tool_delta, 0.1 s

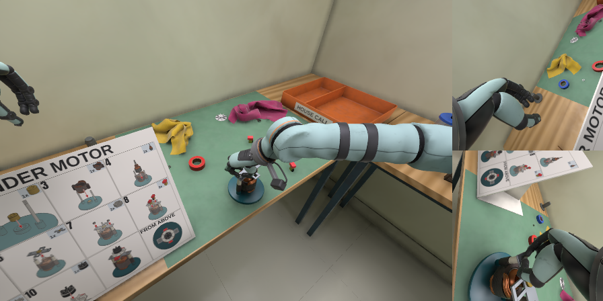R 46 415 339, 7 98 19, -95 1 30, 2, tips 14 28 89, 16 46 92, 5 38 53. L -344 181 277, 0 100 0, 22 0 -98, 23, tips 13 -22 104, 20 -57 105, 5 -57 106. Base. Camera 508, 1 69 73, 100 -2 0

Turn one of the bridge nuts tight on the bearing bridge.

R500498502509501548498t501507497i502493496m500500500 L500499500500500500499i500500500m500500500 B500500500
